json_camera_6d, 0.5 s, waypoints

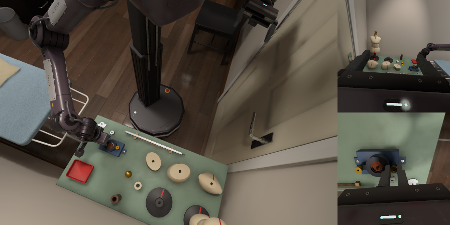R -324 140 809, -8 39 92, -96 -29 4, 15. L 292 -288 587, -45 83 -32, -88 -47 2, 110. Base. Camera 886, 8 -39 -92
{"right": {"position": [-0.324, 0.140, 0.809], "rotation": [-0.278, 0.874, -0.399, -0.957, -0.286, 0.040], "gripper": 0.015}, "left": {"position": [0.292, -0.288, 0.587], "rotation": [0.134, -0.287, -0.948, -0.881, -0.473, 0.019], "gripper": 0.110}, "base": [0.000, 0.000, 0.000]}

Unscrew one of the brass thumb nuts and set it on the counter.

{"right": {"position": [-0.324, 0.139, 0.810], "rotation": [0.725, 0.655, -0.213, -0.684, 0.650, -0.330], "gripper": 0.006}, "left": {"position": [0.293, -0.288, 0.587], "rotation": [0.134, -0.288, -0.948, -0.881, -0.473, 0.019], "gripper": 0.110}, "base": [0.000, 0.000, 0.000]}
